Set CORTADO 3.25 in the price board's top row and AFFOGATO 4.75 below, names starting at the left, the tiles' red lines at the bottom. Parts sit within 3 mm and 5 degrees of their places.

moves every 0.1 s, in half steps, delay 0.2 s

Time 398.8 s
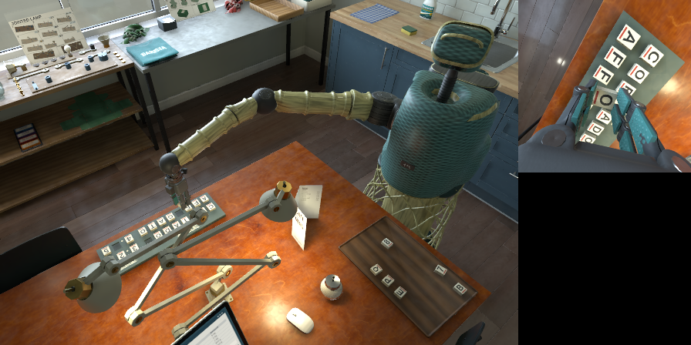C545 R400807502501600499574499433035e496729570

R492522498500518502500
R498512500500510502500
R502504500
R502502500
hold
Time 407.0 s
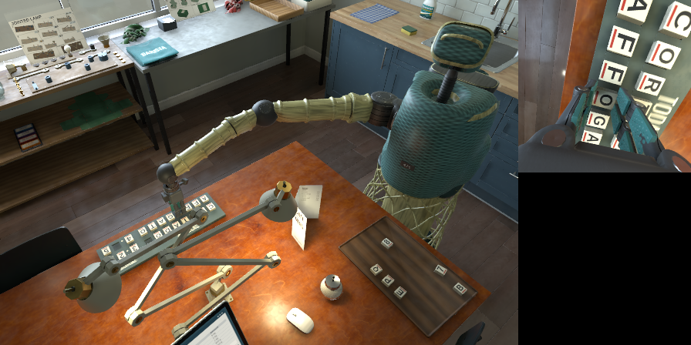C545 R396818502500600500559500420035e496735566

hold
R502502498
R502504500
hold
hold
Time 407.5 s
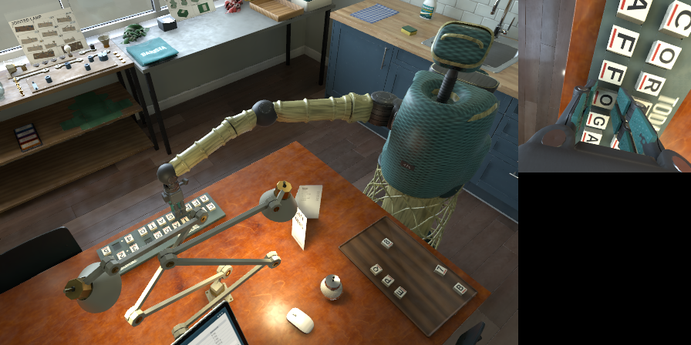C545 R397819502500600500559500419035e496735565

R502500500500500500510
R502500500500500500508
hold
hold
R502494500
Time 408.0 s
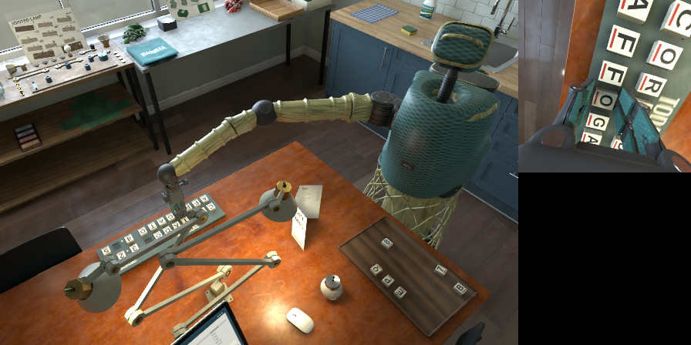C545 R397819502500600499559500419044e496735566

R502486500
R504476498
R512464497
R526452495500498500500
R542440496e499452550
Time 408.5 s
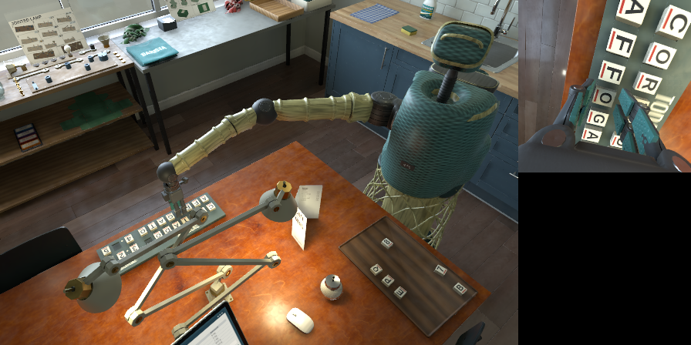C545 R398815502500600500559500419044e496732567

R556432493500498500500e503448560
R573424490e506446568
R587422486500498498500e510446569
R597424487500496498500e513448565
R601428485e513458559
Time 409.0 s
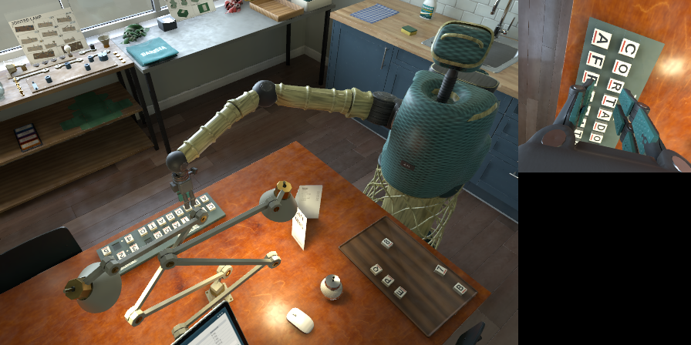C545 R415796500499600499561500421044e497717585

R603434483e513466553
R605440483500498496500e514468545
R607442483e514472541
R607446483502498498500e512478535
R609448482502496498500e513478529
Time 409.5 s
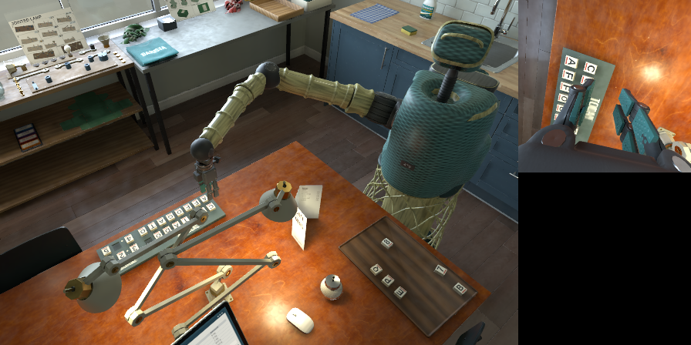C545 R443779496499600499563500422044e501707600

R611452480e511478521
R613454480500498496500e511478517
R615458478e509478512
R615462478500498498500e508480506
R615464476500496498500e508476500
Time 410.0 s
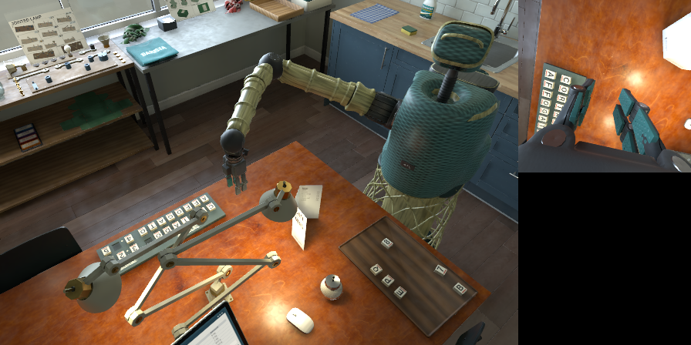C545 R474766491499600500564500424044e505701607

R615470476e506478492
R617472476500498498500
R619476474500498498500
R620480472500498498500e505470472
R620488470500498496500e504472464
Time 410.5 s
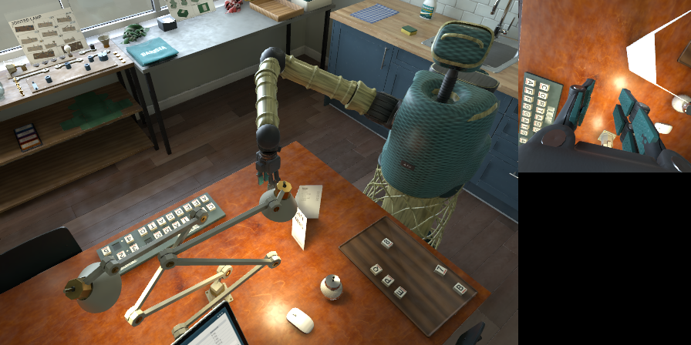C545 R506758485499600500566501425044e507693605

R618494470500498496500e504470458
R618500468500496498500e507468448
R618506466e507468440
R618512466500498498500e507468432
R618518464e510468424
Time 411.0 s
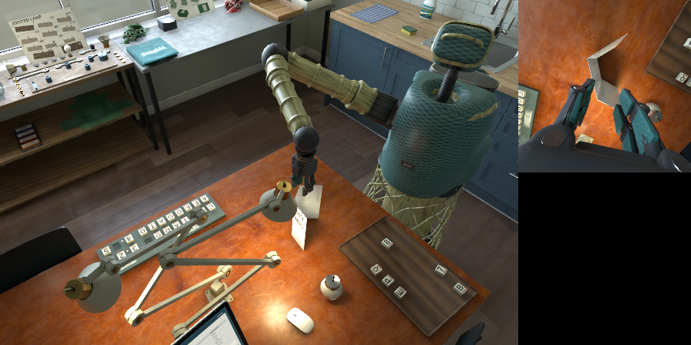C545 R538757477499600500568501427044e509684592

R616524462500498498500e512470417
R614528462500496498500e515472409
R612534462e517476403
R610538460498498498500e521480397
R610542458498498498500e526484391
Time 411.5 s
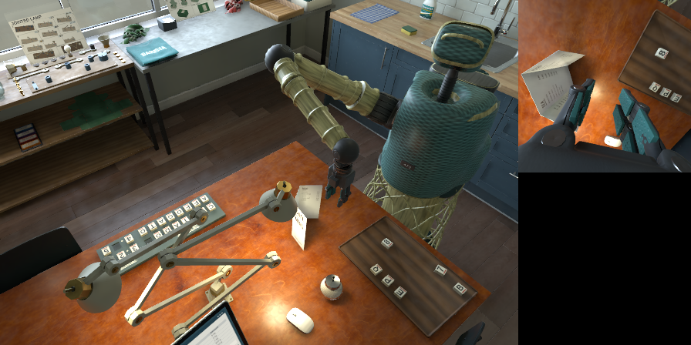C545 R569764467499600501570501428044e513675568

R608546458e532488385
R608548458500496498500e538490382
R608546458e542496382
R606546457498498498500e548502382
R606548455498498498500e554506383
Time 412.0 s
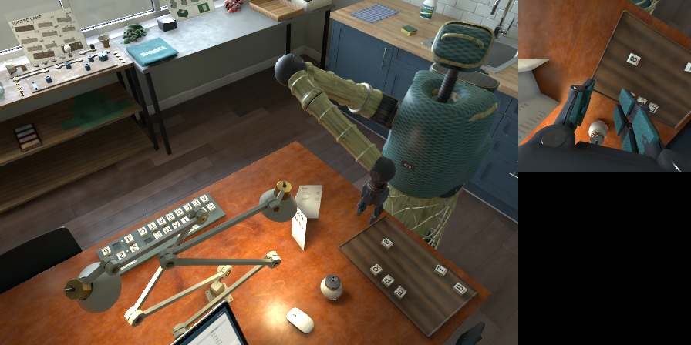C545 R598776456499600501571501430044e523671536

R606548455e560510385
R608546456498498498500e566514389
R608546456498496498500e572518392
R606546455e575520396
R606548455498498498500e579526400
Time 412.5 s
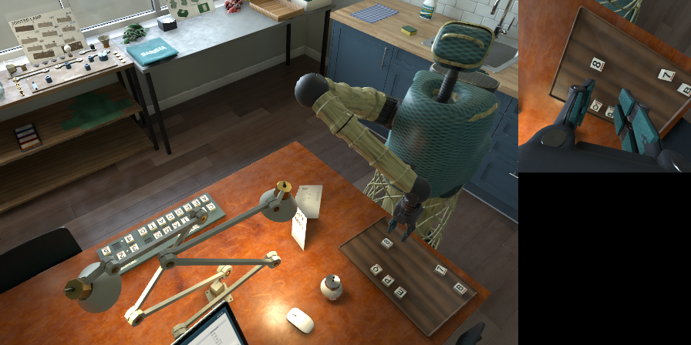C545 R627789445499600500573501431044e541674504

R606550455498496498500e581532404
R604552455e583536410
R600554455500498498500e584542416
R586554462500498498500e574542432
R568552469498498498500e559538447
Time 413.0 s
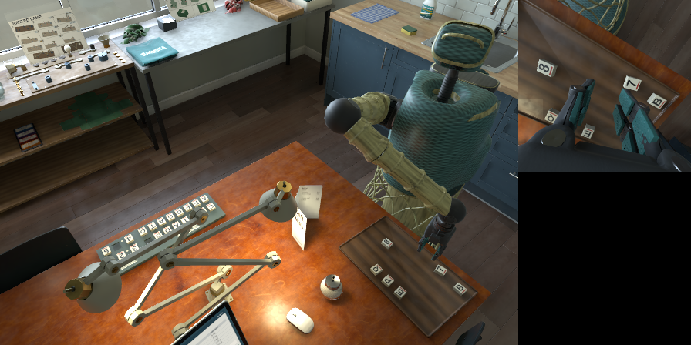C545 R655803433499600501574501433044e564682478

R545544478e542532462
R531538486498498498500e527526473
R516528493e517518483
R506518496e506508492
R502510498e502506496
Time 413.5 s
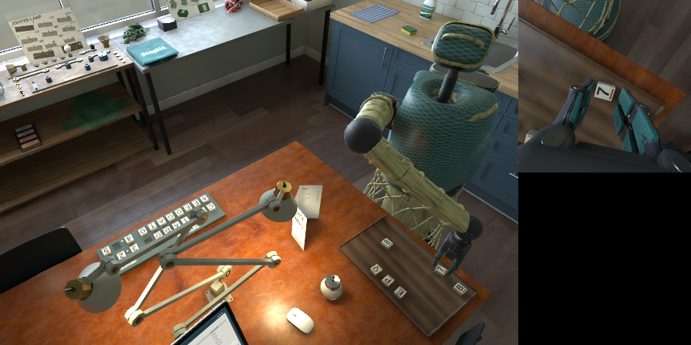C545 R666815427500600500575501434044e575690468

R502506500e500506498
hold
hold
hold
hold
hold
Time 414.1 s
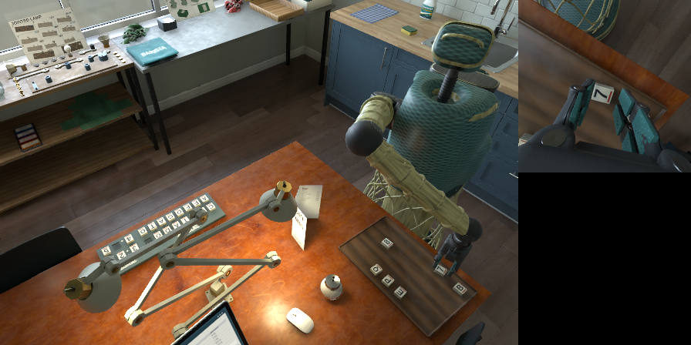C545 R666816427500600500575500434044e576691468

R498500500
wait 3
R500510502
R498518504
R498518504
R498516502
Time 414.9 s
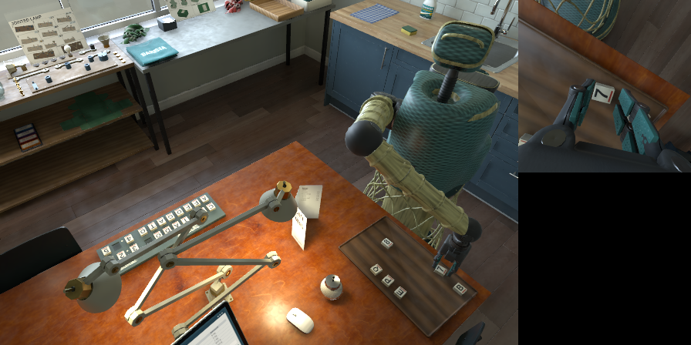C545 R666818428500600500575500434044e576692467

R498512500
R500508500
hold
hold
hold
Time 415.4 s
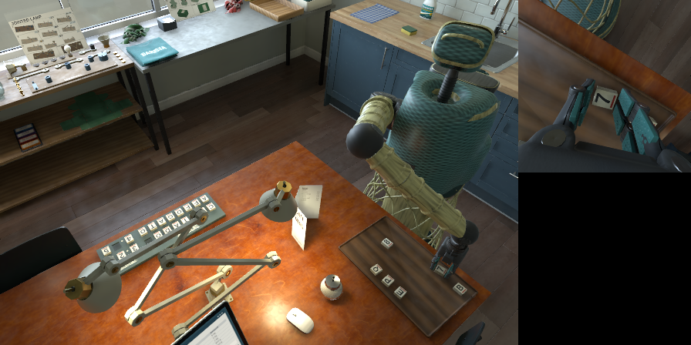C545 R665821428500600500575500434044e577693467

R500500500500500500478
hold
hold
hold
R500494500
R500486500e494496504
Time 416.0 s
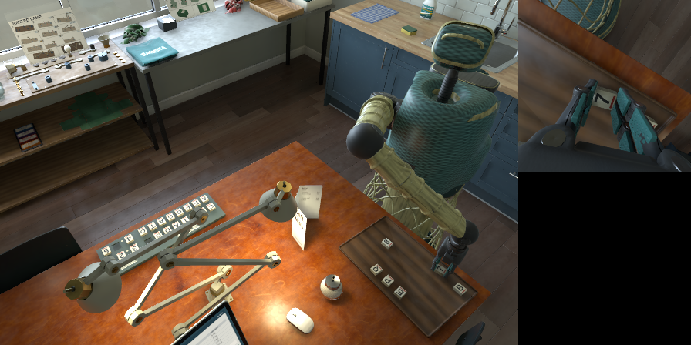C545 R665821428500600500575500434035e577693467

R498474498500492500500e488494507
R494462498500478500500e481490513
R476456491500466500500e467492520
R455456482500454500500e447500527
R431458474500446500500e432508535
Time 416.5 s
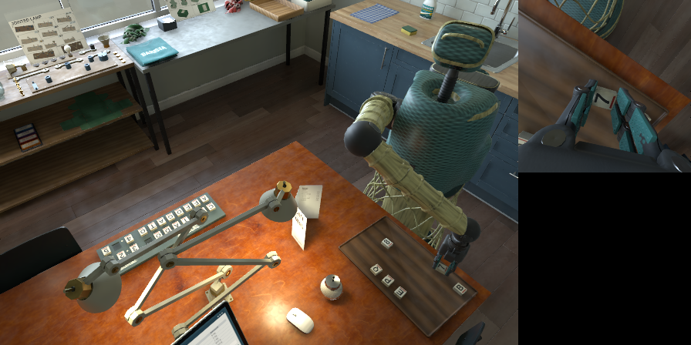C545 R664814427500600500583500443035e572691470

R418460468500442500500e426508540
R418464468500442500500e430514538
R427472470500444502500e442516531
R441482475500448502500e457516524
R457486482500452502500e469514518
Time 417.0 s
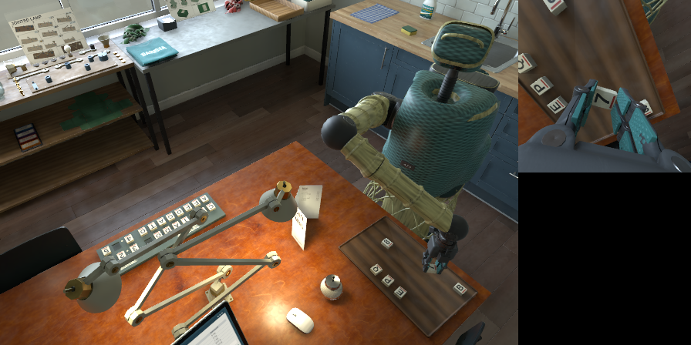C545 R644803420501600500600499493035e553694480

R471490488500462502500
R480492493500474500500
R490496495500486500500
R494498498500494500500
hold
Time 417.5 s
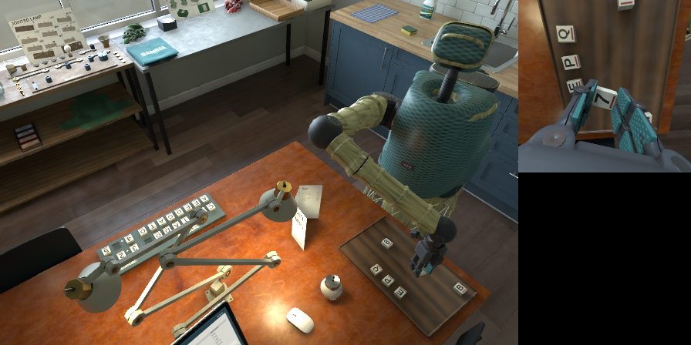C545 R635800416500600500596500528035e547697483

hold
hold
B498500497
B490500489
B480500478
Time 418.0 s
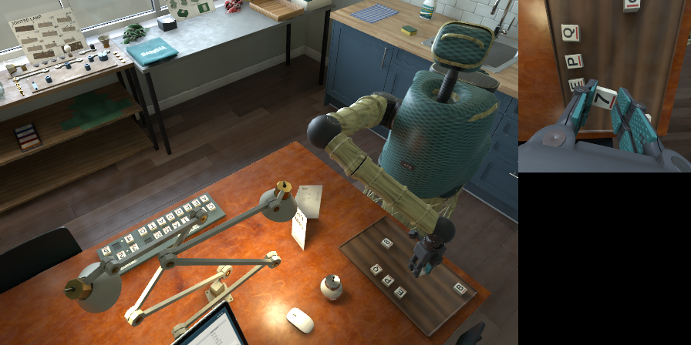C545 R634800416500600500595500530035e547697484

R500496504 B471501468
B462501458
B453502449
R502498502 B446503440
R502496504 B440504434
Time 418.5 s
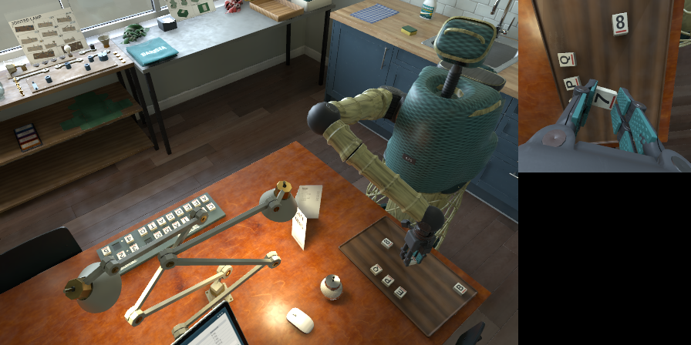C545 R629800432500600500598500518035e551697516

B437504430
B435504429
B434504428
B435504428
B438504431
